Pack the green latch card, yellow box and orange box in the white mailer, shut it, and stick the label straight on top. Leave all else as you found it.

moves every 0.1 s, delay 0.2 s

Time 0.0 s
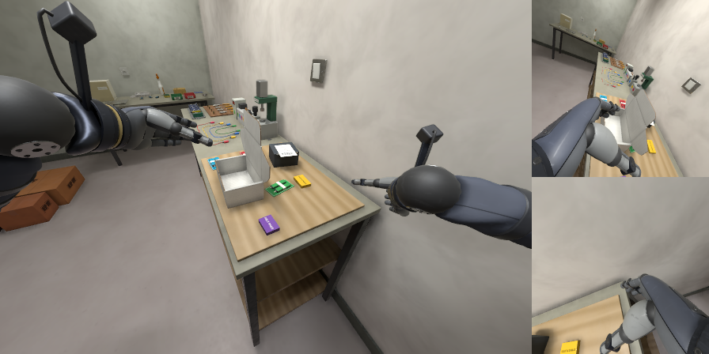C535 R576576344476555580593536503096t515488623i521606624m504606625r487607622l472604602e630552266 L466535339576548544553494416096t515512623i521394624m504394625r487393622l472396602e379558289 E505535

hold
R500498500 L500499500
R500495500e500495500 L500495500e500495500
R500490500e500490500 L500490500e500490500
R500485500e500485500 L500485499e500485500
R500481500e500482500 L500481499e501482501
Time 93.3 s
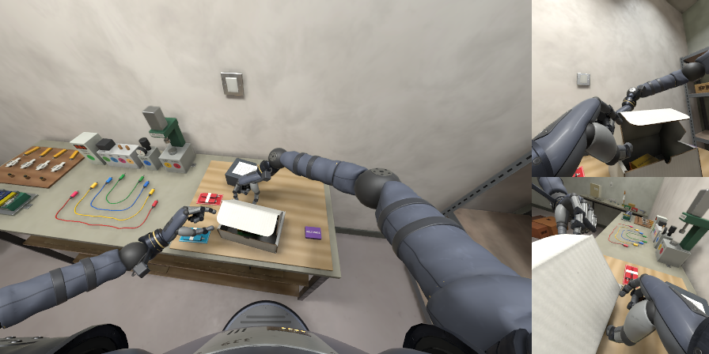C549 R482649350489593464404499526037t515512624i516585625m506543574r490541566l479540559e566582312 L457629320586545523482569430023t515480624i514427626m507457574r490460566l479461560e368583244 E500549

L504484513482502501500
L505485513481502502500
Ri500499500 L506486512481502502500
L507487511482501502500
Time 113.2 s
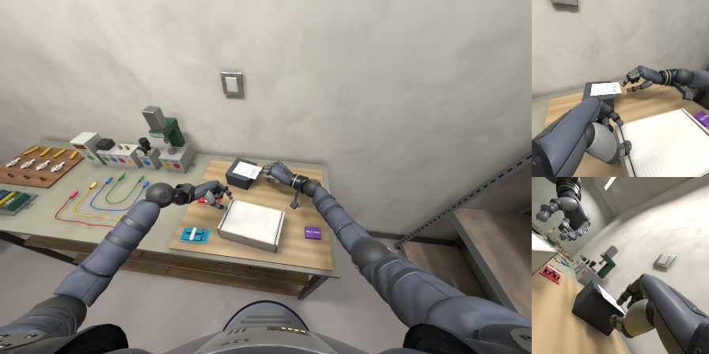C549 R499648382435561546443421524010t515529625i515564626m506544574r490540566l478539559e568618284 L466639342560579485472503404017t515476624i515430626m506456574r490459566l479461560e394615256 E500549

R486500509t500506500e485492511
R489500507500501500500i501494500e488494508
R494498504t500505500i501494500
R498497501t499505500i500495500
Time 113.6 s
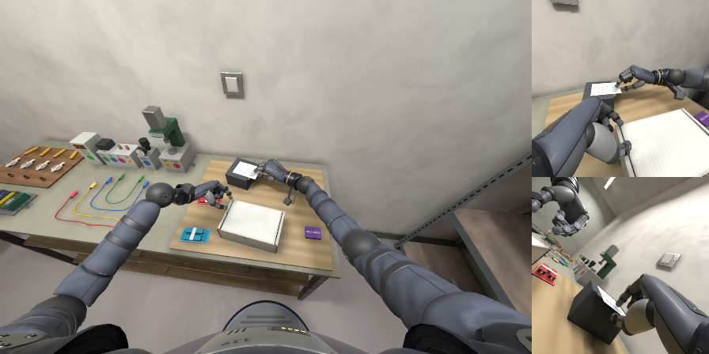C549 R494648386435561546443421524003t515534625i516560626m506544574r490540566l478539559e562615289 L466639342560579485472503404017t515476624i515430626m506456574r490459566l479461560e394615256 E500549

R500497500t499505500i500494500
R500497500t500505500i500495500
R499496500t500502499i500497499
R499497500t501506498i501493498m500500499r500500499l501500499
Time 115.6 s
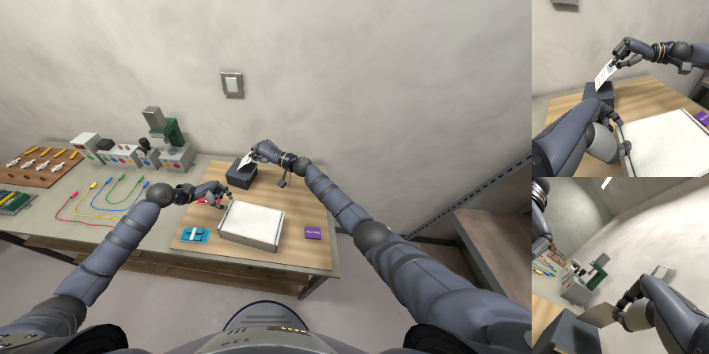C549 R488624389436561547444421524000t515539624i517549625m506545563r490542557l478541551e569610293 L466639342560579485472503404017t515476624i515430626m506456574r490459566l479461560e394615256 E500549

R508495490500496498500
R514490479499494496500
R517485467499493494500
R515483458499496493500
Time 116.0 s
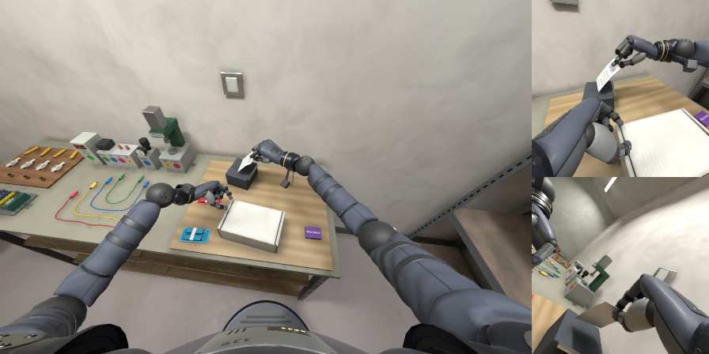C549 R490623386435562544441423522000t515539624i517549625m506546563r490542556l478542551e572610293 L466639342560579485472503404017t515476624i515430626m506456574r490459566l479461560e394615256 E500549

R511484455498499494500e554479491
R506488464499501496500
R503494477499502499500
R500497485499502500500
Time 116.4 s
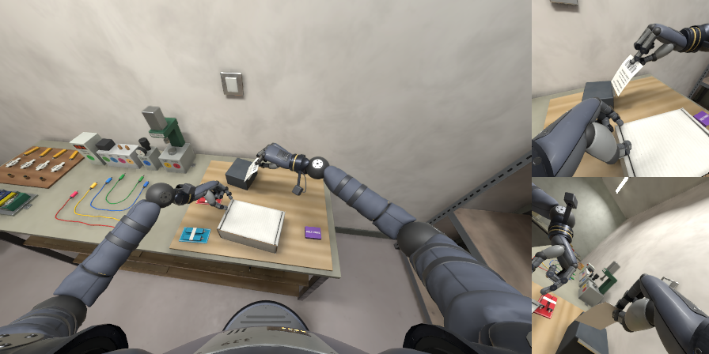C549 R495616369440569540433429521000t515539624i517549625m506546563r490542556l478542551e593604289 L466639342560579485472503404017t515476624i515430626m506456574r490459566l479461560e394615256 E500549

R500497487
R500496487500501499500
R498495485e517464513
R499495484500502500500t503512496i501494497r500501499e517445521
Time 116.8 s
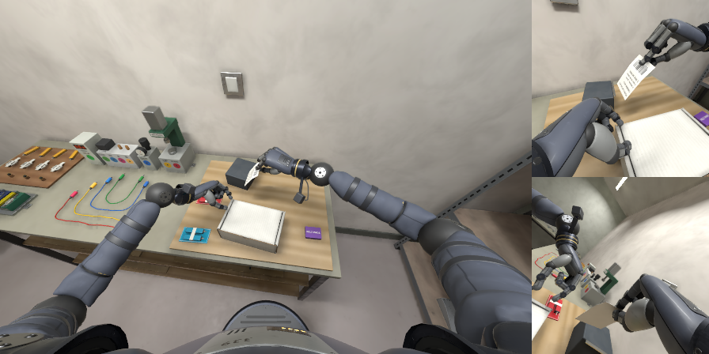C549 R496615362441570541433430524000t515539624i517549625m506546563r490542556l478542551e602598287 L466639342560579485472503404017t515476624i515430626m506456574r490459566l479461560e394615256 E500549

R501496482499503500500e513436522
R502497478499503500500e507444517
R502499476499504500500
R501500475499504500500
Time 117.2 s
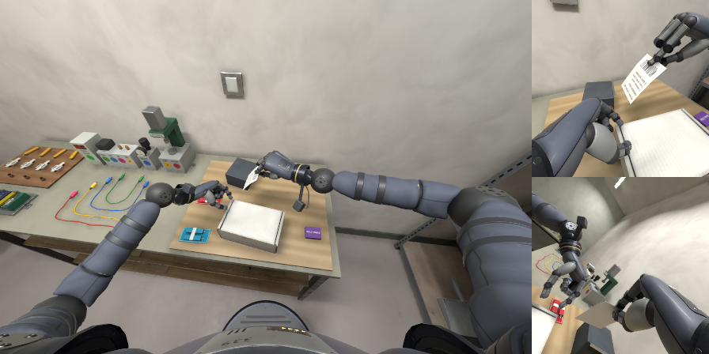C549 R496613355443570543434430526000t515539624i517549625m506546563r490543556l478542551e608578294 L466639342560579485472503404017t515476624i515430626m506456574r490459566l479461560e394615256 E500549

R499501469498503501500
R497505459498503503500
R493512455498500506500
R490519459498496508500
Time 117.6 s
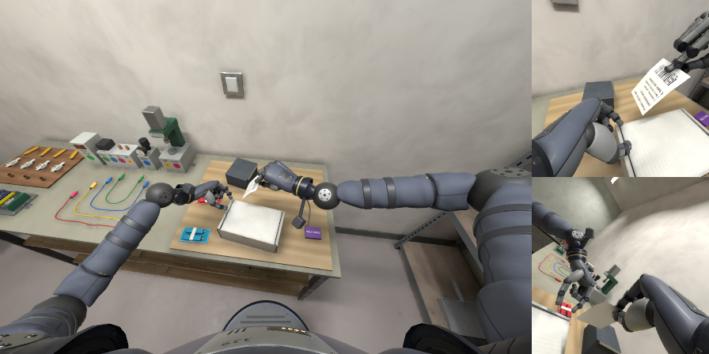C549 R496613342444570545437429531000t515539624i517549625m506546563r490543556l478542551e610566297 L466639342560579485472503404017t515476624i515430626m506456574r490459566l479461560e394615256 E500549

R491521471498495509500
R495517484499496507500
R497511493500497505500
R498505497
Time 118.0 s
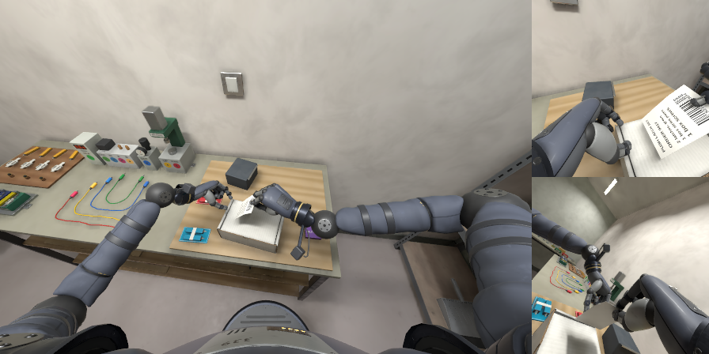C549 R492620327435564541444423531000t515539624i517549625m506546563r490543556l478542551e611577293 L466639342560579485472503404017t515476624i515430626m506456574r490459566l479461560e394615256 E500549

hold
hold
hold
R502505501
R503512500
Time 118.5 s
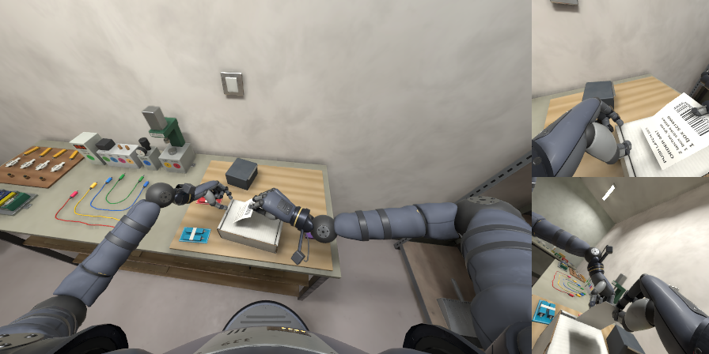C549 R491622326432562540445421529000t515539624i517549625m506546563r490543556l478542551e610581291 L466639342560579485472503404017t515476624i515430626m506456574r490459566l479461560e394615256 E500549

R505517499
R508518499 L501500499
R511519498e502502497 L505500495
R513519497e503501496 L510500490
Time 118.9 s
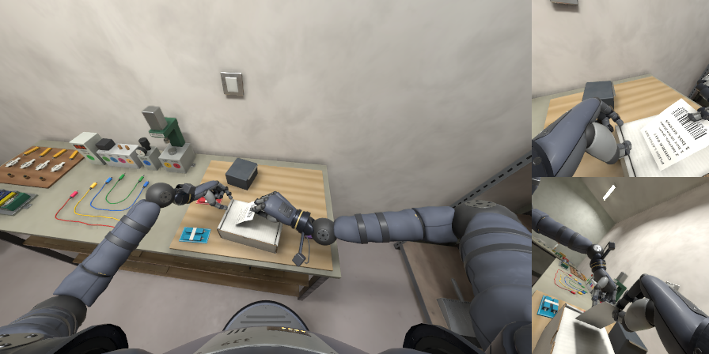C549 R493627326432562540445422529000t515539624i517549625m506546563r490543556l478542551e610583290 L466639342560579485472503404017t515476624i515430626m506456574r490459566l479461560e394615256 E500549

R512518498 L516500484
R510517498 L521501479
R507514499t504512496i501495497 L522503480
R505512499 L520506483
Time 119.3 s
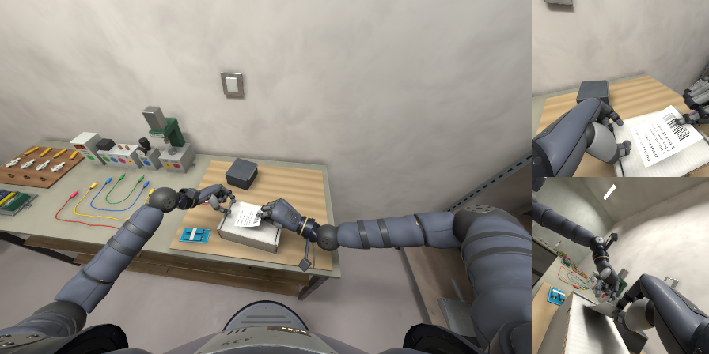C549 R498636325432562540445421529000t515539624i517549625m506546563r490543556l478542551e611585288 L471639337560579485472503404017t515476624i515430626m506456574r490459566l479461560e395616253 E500549

R502507499500499499500 L514510490
L508512495
L505512498
R500500500t503509497i501496498 L503511499
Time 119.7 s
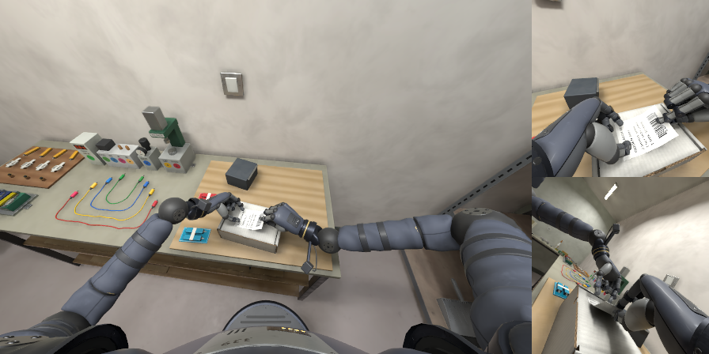C549 R499640325433562540445422529000t515539624i517549625m506546563r490543556l478542551e611586287 L478643331560579485472503404017t515476624i515430626m506456574r490459566l479461560e397619249 E500549

Rt501503499i500499500 L502507500
Rt500499500i500501500 L501505499
Rt500498500i499502501
Rt500497500i499503501 Lt499500501
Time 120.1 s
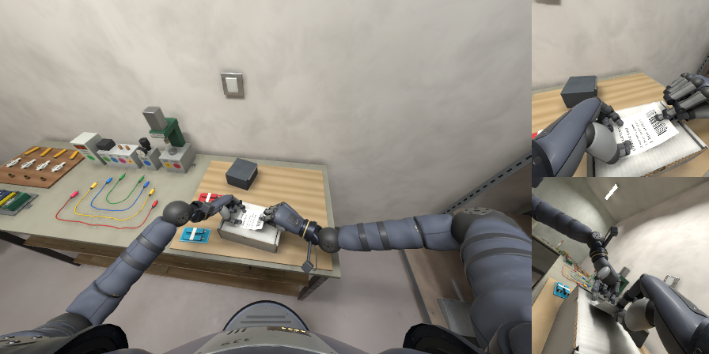C549 R499640325433562540444422529000t515539624i517550625m506546563r490543556l478542551e611586288 L479645331560579486472504404017t516476624i515431626m506456574r490459566l479461560e399620249 E500549

Rt500496500i499505501
Rt500487500i498514500m500499505r500498504l501498502
Rt501484500i498515500m500499506r500499503l501497503 Lt498500500
Rt501486499i499511499m500499504r500498507l500498505 Lt497500500
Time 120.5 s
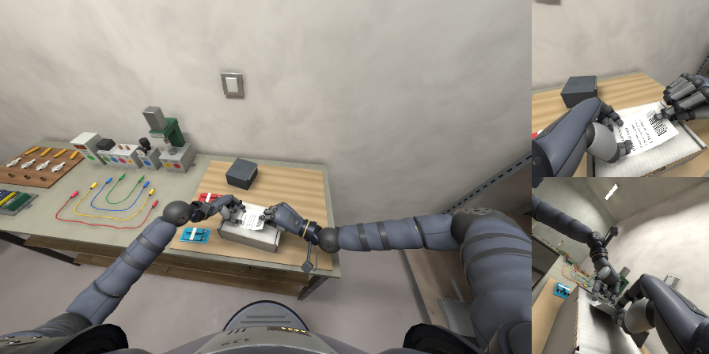C549 R499640325433562540444422529000t514534624i516553626m506545563r490543556l478542551e611586288 L479645331560579486472504404017t517475625i515431626m506456574r490459566l479461560e399620249 E500549

Rt502490499i500504499m500498505r500500504
Rm500499505r500500504l500500502 Lt496500500
Rt501497500m500500505r500500502l501500502 Li499499500
Rm500500502r500500502
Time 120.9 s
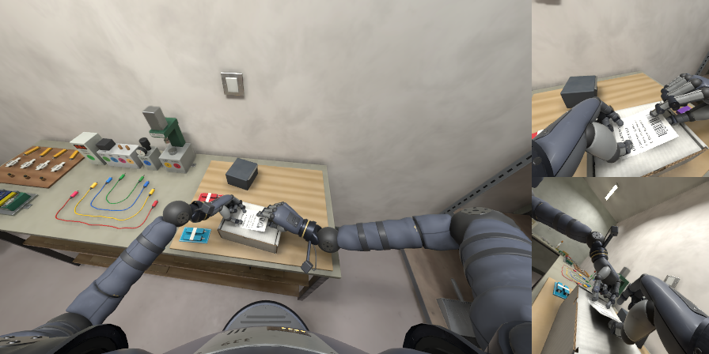C549 R499640325433562540445422528020t515520623i515565625m506543570r490541563l478539556e611586288 L480645331560578486472504404017t517475625i515431626m506456574r490459566l479461560e399620249 E500549

Rt500503501m500500502r500500502l501500502
R501500500t500508501 Lt496501500
R506499499t500510501r500499501l500500501
R512498496l500500501 L501504500t495501499i499500499
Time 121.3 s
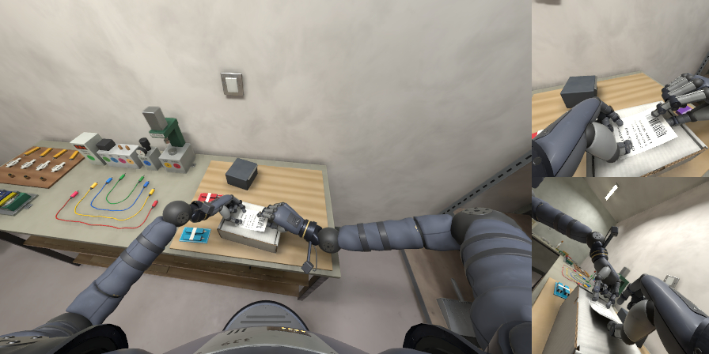C549 R499640325433562540445422529020t515519624i515566625m506543574r490541565l479539558e611586288 L479645331560579486472504404016t516475625i515430626m506456574r490459566l479461560e399620249 E500549

R518496493 L501497499
R522494491 L502490498i499500500
R526488491 L508486497501500500500t499501500i500500501
R528482490e522478483 L515488495t502500501i500499501
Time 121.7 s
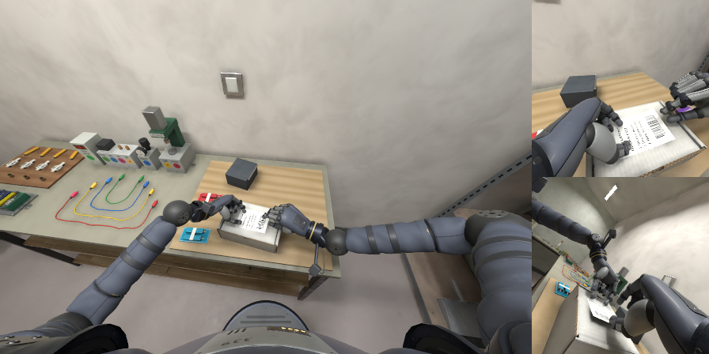C549 R505638322433562540445422529012t516528625i515566625m506543574r490540566l479539559e615584284 L479644330560579485472503404017t512476624i514431625m506456574r490459566l479461560e399620249 E500549

R530477491e523474481 L521496494t503500500
R529476492e523473478 L521505495t503499500
R522481494 L513512497
R514487496 L504515499
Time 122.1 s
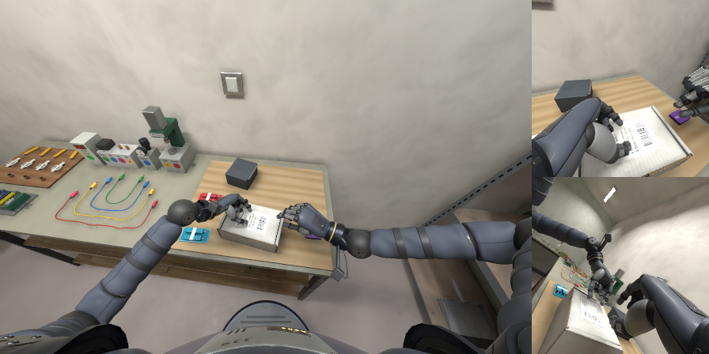C549 R517630318433562540444422529011t516528625i515566625m506543574r490540566l479539559e624575277 L486641328560579486472504404018t514476624i515430626m506456574r490459566l479461560e402622250 E500549

R506494498500500500500 L499512500
hold
L499497500
L501490499i500501500
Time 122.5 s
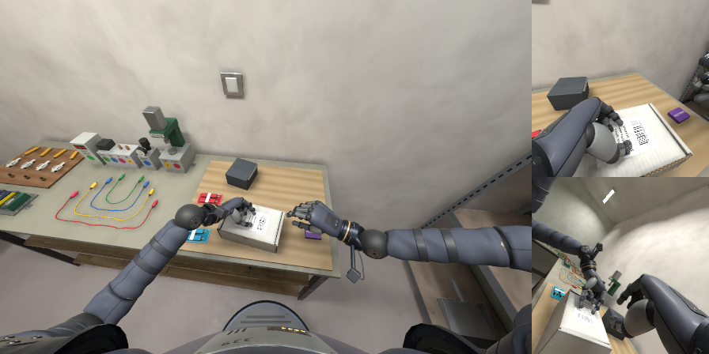C549 R523625316433562540445422529011t516528625i515566625m506543574r490540566l479539559e630569270 L488645328560579486472504404017t516475624i515430626m506456574r490459566l479461560e405624249 E500549

L509485498
L517488495
L522496493i499500500
L522505494
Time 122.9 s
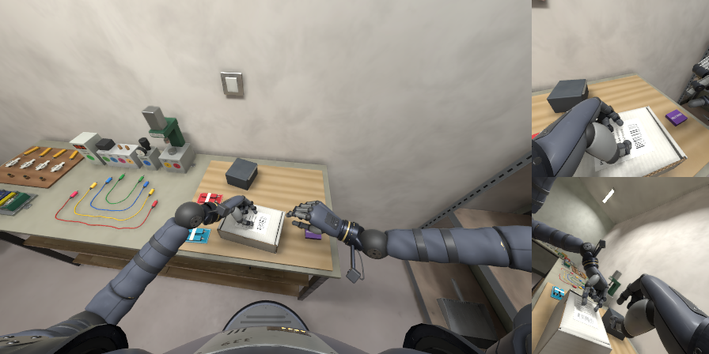C549 R523625316433562540445422529011t516528625i515566625m506543574r490540566l479539559e630569270 L491641327560579486472504404017t515475624i515430626m506456574r490459566l479461560e405624250 E500549

R501500500 L514512497
L505516499
L500512500
L499504500
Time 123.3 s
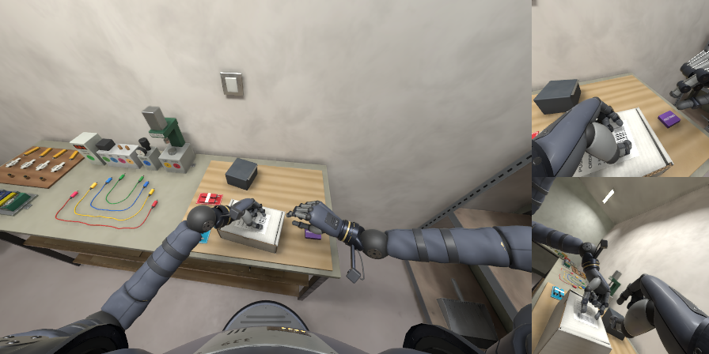C549 R523625316433562540445422529011t516528625i515566625m506543574r490540566l479539559e629569270 L498644325560579486472504404017t515475624i515430626m506456574r490459566l479461560e411627250 E500549

L499496499i500499500
L499489500
L497484501
L493483501
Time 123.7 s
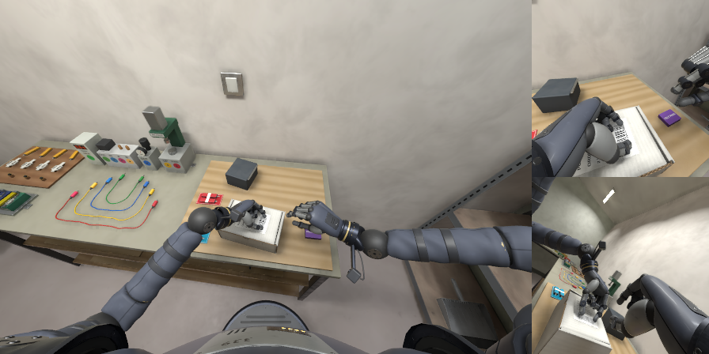C549 R523625316433562540445422529011t516528625i515566625m506543574r490540566l479539559e630569270 L498644325560579486472504404017t516475624i515430626m506456574r490459566l479461560e411627249 E500549

L488477502
L484469504
L481464505
L482465505
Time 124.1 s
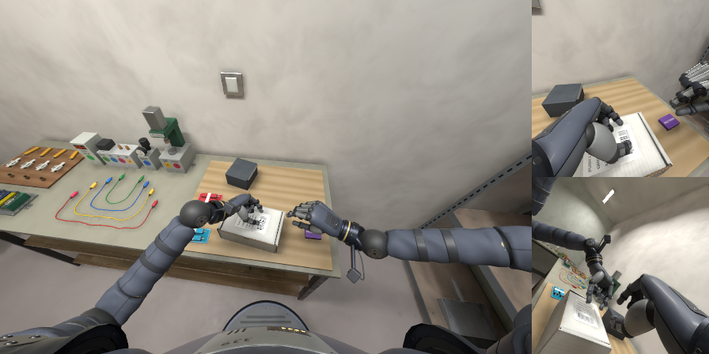C549 R523625316433562540445422529011t516528625i515566625m506543574r490540566l479539559e630569270 L494635326560579486472504404017t515475624i515429626m506456574r490459566l479461560e409626252 E500549

L487474503
L492483502
L496492501
hold
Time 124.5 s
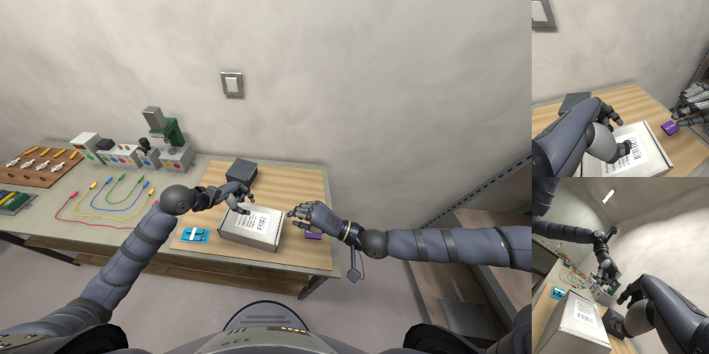C549 R523625316433562540445422529011t516528625i515566625m506543574r490540566l479539559e630569270 L488622328560579486472504404017t515475624i515429626m506456574r490459566l479461560e403621257 E500549

hold
hold
hold
hold
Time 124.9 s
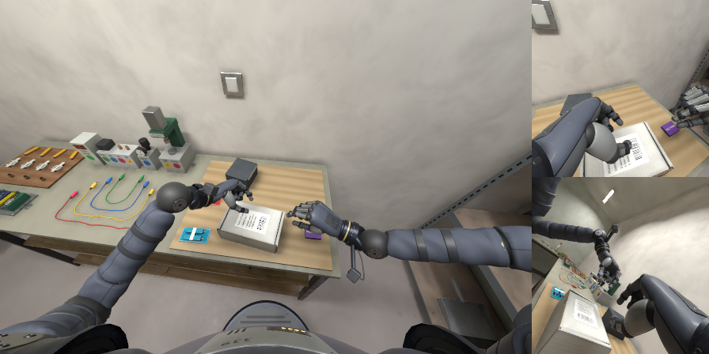C549 R523625316433562540445422529011t516528625i515566625m506543574r490540566l479539559e630569270 L487621328560579486472504404017t515475624i515429626m506456574r490459566l479461560e403621258 E500549

L500500500
hold
hold
hold
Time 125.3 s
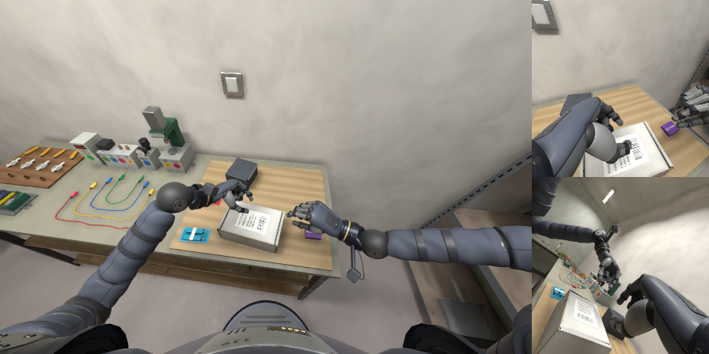C549 R523625316433562540445422529011t516528625i515566625m506543574r490540566l479539559e630569270 L487621328560579486472504404017t515475624i515429626m506456574r490459566l479461560e403621258 E500549

done
